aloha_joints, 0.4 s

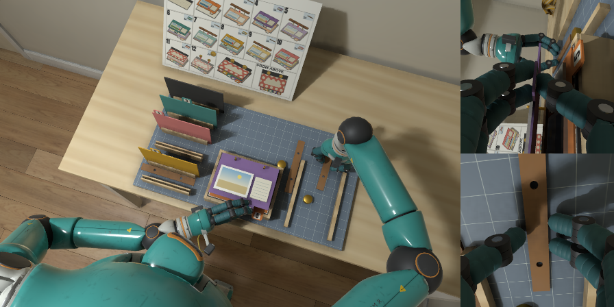R joints 68 56 -62 80 -101 82 -51, 528 -289 835, 1 0 -100, -3 -100 0, 19, tips 0 -18 145, 12 18 147, -12 18 146. L joints 21 29 -65 120 -50 -23 78, 321 -106 893, 59 -81 -1, -11 -6 -99, 0, tips 0 5 145, 12 -8 147, -12 -8 146. Torso joints 480. Base. Camera 165 -121 1839, 29 10 -95, 31 -95 0
[0.366, 0.512, -1.141, 2.092, -0.871, -0.405, 1.363, 0.00, 0.000, 0.005, 0.145, 0.012, -0.008, 0.147, -0.012, -0.008, 0.146, 1.181, 0.983, -1.088, 1.397, -1.762, 1.428, -0.899, 0.15, 0.000, -0.018, 0.145, 0.012, 0.018, 0.147, -0.012, 0.018, 0.146, 0.480, 0.000, 0.000, 0.000]

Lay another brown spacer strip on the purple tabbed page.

[0.357, 0.508, -1.136, 2.083, -0.881, -0.394, 1.367, 0.00, 0.000, -0.019, 0.130, 0.012, 0.014, 0.135, -0.012, 0.012, 0.135, 1.177, 0.978, -1.090, 1.390, -1.765, 1.421, -0.902, 0.15, 0.000, -0.018, 0.145, 0.012, 0.017, 0.147, -0.012, 0.017, 0.147, 0.480, 0.000, 0.000, 0.000]
